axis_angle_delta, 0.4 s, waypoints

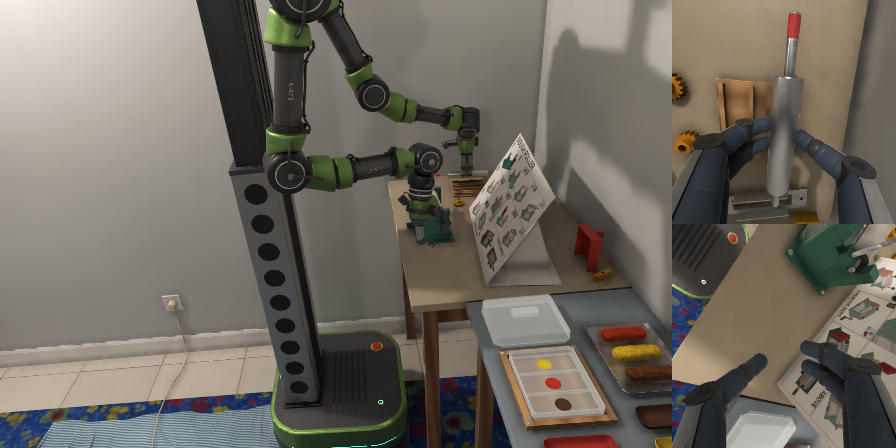R 353 -142 921, 34 25 -91, 65 64 41, 36, tips 0 -27 146, 12 26 146, -12 26 146. L 534 370 860, 1 7 -100, 10 99 7, 22, tips 0 18 144, 12 -21 146, -12 -21 146. Base. Camera 187 -1308 1659, -8 86 -50, 99 2 -12

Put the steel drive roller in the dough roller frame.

right position: 0.0 0.0 0.0; gripper: 3.6; thumb: 0.0 0.1 0.0; index: 0.0 -0.1 0.0; middle: 0.0 0.0 0.0
left position: -0.9 -6.0 6.8; rotation: -0.46 -0.49 0.74 24.0; gripper: 0.7; thumb: 0.0 -3.4 -2.0; index: 0.0 3.0 -1.4; middle: 0.0 3.1 -1.4
base: 0.0 0.0 0.0
